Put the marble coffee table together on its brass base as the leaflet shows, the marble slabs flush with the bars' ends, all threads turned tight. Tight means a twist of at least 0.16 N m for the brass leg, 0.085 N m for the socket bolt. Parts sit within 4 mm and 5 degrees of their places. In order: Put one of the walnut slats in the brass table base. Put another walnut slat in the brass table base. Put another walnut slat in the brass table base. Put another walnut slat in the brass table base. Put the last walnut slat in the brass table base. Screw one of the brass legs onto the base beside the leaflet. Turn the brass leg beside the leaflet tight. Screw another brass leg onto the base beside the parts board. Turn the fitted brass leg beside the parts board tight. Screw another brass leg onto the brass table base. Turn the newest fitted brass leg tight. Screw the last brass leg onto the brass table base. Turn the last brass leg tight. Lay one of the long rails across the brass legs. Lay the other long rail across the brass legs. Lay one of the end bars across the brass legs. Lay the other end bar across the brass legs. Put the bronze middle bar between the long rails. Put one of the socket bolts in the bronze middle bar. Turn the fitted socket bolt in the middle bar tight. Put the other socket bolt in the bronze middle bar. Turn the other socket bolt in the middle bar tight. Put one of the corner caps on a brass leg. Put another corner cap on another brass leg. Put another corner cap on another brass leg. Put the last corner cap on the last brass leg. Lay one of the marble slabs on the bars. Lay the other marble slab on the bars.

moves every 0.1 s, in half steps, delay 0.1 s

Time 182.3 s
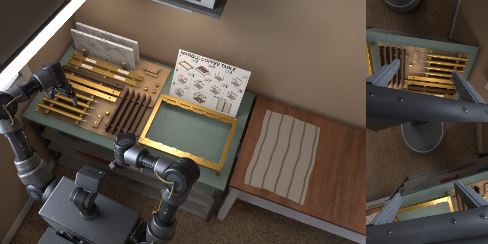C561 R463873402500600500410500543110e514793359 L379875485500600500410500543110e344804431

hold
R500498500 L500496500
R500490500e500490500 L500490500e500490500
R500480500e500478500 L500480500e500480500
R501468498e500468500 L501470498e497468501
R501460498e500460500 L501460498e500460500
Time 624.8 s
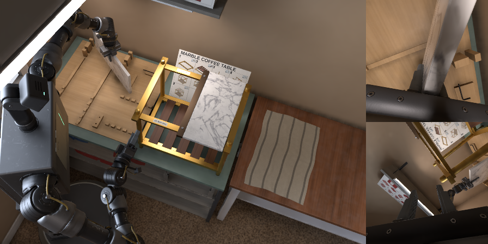C561 R468860435534500594459590515040e468863311 L419932592498600504581499558016e386819560

R500474500e501474498 L499500497e516490497
R500482500e500482500 Le511494497
R499490502e500490500
hold
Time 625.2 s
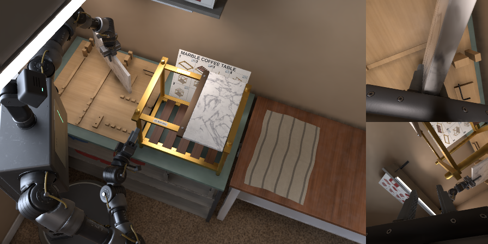C561 R468855435534500594459590515040e468857311 L419932592498600504581500558016e389817559

hold
hold
L492502493504500495500
L486502490507502490500
L479504485512502483500
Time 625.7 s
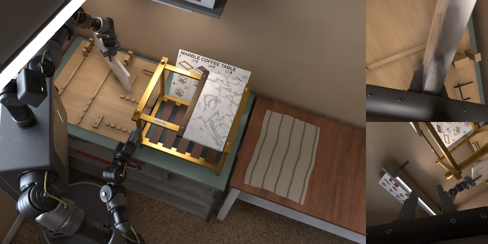C561 R468855435534500594459590515040e468857311 L418932592500600506581496558016e384815560

L476506482515504479500
L474508482516504476500
R501500503 L476510482516504476500
L478510483514504475500
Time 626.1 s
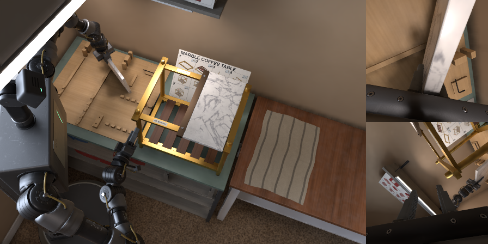C561 R467855435534499594460590515040e468857311 L413932588516597518580477555016e372812561

L478512483514504475500
L480514483514504475500
L480514483514502475500e495524496
L480516483514502475500e504538495
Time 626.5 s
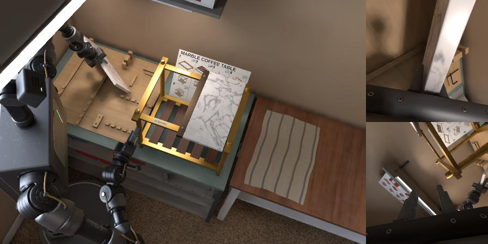C561 R468855435534500594460590515040e468857311 L408934585536588531574453548016e365812560

L483516482516502476500e507554492
L483518482516502476500e509570486
L484518485513500477500e500574481
L484520485515500478500e494584473
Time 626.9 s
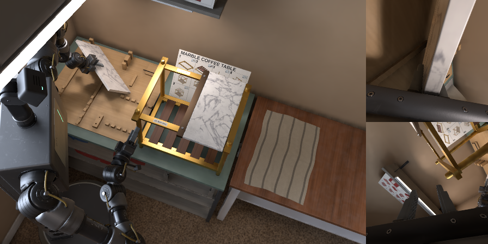C561 R468855436534500594459590515040e468857311 L403938582555573542562432538016e366825558

L484516485513500477500e487582467
L483500486512500476500e478566468
L483478486507500477500e470538476
L484456491502500480500e465506491
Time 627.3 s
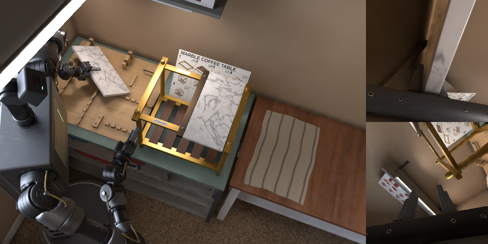C561 R468855436534500594459590515040e468857311 L399943579568554549547416527016e364846550

L487442496505500478500e468498494
L494446500e479506493
L499464497510498486500e488510492
hold
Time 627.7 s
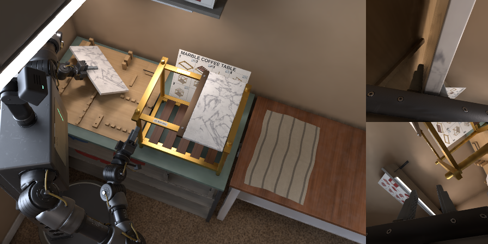C561 R468855436534500594460590515040e468857311 L396938578572549549540413528016e358846549

hold
hold
R499504491 L511462493509494490500
R497508489 L524444489510486488500e494484506
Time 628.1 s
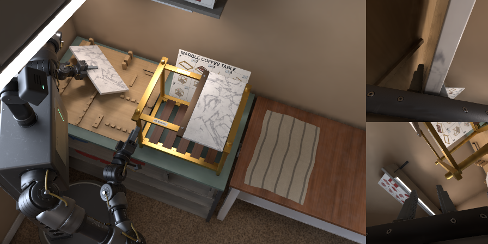C561 R468855436534500594459590515040e468857311 L396939579572549549540413528016e358846549

L543422488510478486500e488472511
L554410487511474485500e486472510
L562402488513472485500e487480507
L565400487514470483500e486498498
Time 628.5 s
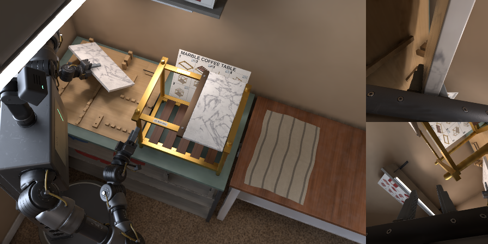C561 R468856436534500594460590515040e468858311 L403929578564546562535411530016e358839552

L557394484512474483500e474514488
L551404482511478485500e458530474
L548408486511480485500e449552461
L552412489513480485500e448578444
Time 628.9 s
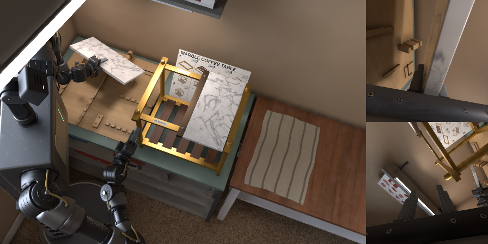C561 R468857436534500594459590515040e468858311 L416912576548541578526409532016e351842549

L555402492514478483500e453606421
L560392496514480483500e474626400
L559386497516480482500e510640388
L561378500517484484500e549632388
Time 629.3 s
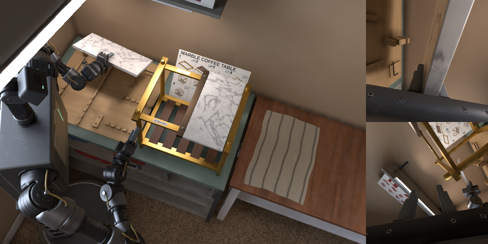C561 R468857436534500594459590515040e468858311 L427897575535538586518407533016e347866531

L556378503517486484500e583612396
L555374506517492486500e594584418
L551376512e602562433
L547376517515504492500e596538454
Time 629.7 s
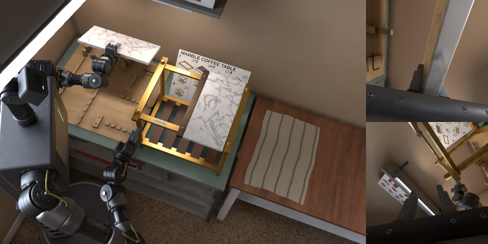C561 R468857436534500594459590515040e468858311 L436881577529534590512406532016e361882516

L544378520513508493500e589520471
L551380510513514493500e576502498
L561384492513518493500e565488520
L575398467514524496500e555486525
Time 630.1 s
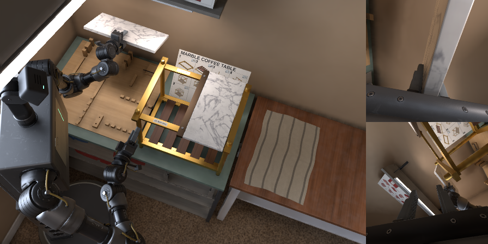C561 R468857436534500594459590515040e468858311 L447862582536533587512406531016e381886510

L583414448514526496500e545490518
L588432431512528495500e537496509
L584442424510528495500e525498506
L580452416509528497500e516502501
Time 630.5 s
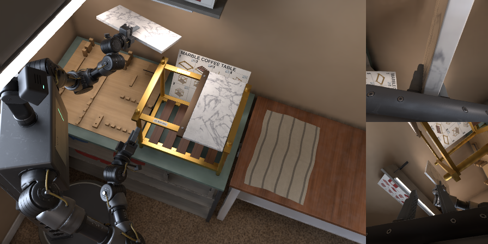C561 R469857436534500594459590515040e468858311 L466849574555531578517405526016e395881513

L577458413510528495500e508504500
L575464412510526495500e501508496
L576470410508526494500e499512489
L574470410510526495500e503514478
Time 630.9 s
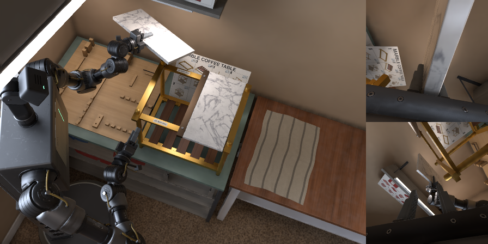C561 R468857436534500594459590515040e468858311 L482846561568532566522405523016e397881513

L573472412509526492500e514520462
L571470413509526490500e528524444
L566470414507528490500e545520430
L563466413505530489500
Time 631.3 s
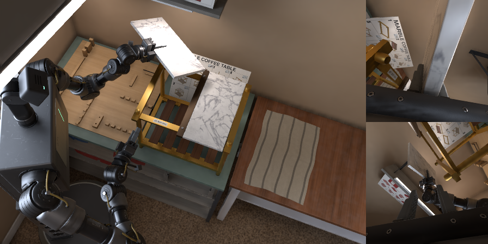C561 R469857436534500594459590515040e468858311 L500846541581532549528405517016e406885500

L560466408504532489500e560502435
L554462408502532486500
L540460410504534489500
L525458413504534489500e539482497
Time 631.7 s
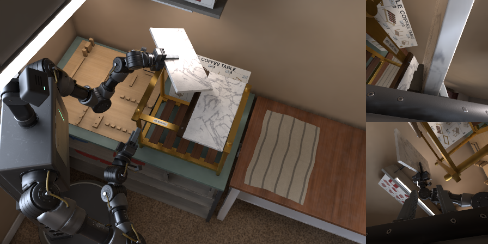C561 R469857436534500594459590515040e468858311 L515845522590533528531405510016e422881487

L510456415504534487500e516486522
L491458422504534489500e500490548
L477458426503536490500e490488566
L459462437504534493500e468488584
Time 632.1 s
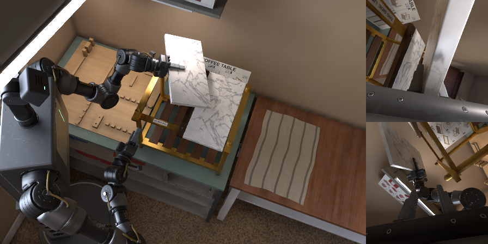C561 R469857436534500594459590515040e468858311 L518844507594533503533405503016e425875499

L445462441502534492500e452488594
L426466454502532494500e435484603
L414472461501532496500e421478605
L418488468505528497500e419482586
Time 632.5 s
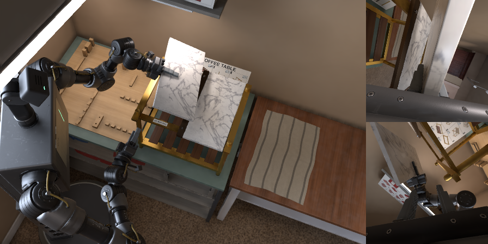C561 R469857435534500594459590515040e468858311 L510842497592535482535406496016e418870516

L436502472503522499500e428494557
L470512476499512497500e446506527
L499522483499504497500e460514508
L514526488499498497500e471518499
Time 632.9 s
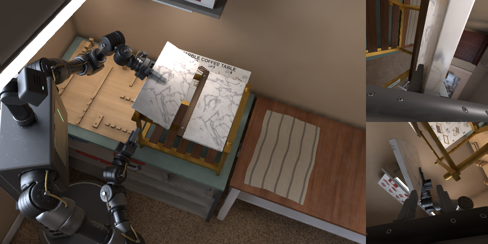C561 R468856436534500594459590515040e468858311 L497849492584543466540410484016e404864531

L513520491497496497500e475514501
L504500493495498494500e478510504
Le480510498
hold
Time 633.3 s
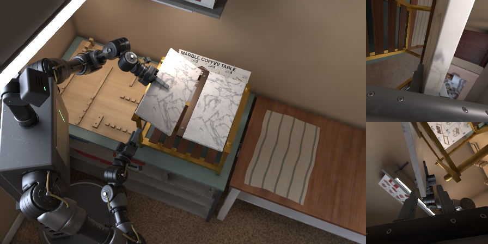C561 R469857435534500594459590515040e468858311 L501857491582547467544412483016e403865532

L494470498
L495476496495498488500
L495478494494500486500
hold
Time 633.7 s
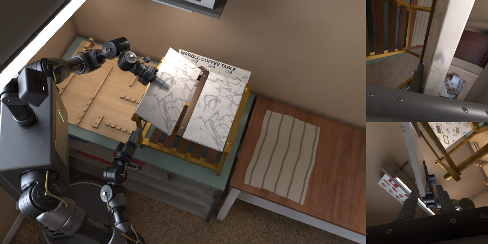C561 R469857435534500594459590515040e468858311 L500856491582547467544412484016e402864532

L493476496496498486500
hold
hold
L494476494495500488500
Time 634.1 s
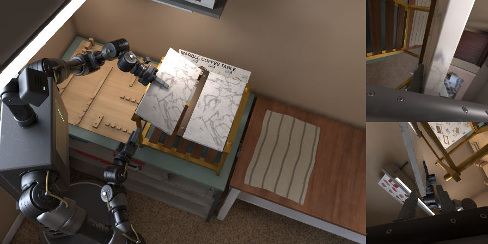C561 R469857436534500594459590515040e468858311 L500856491584544468541410484016e401866531

hold
hold
hold
hold
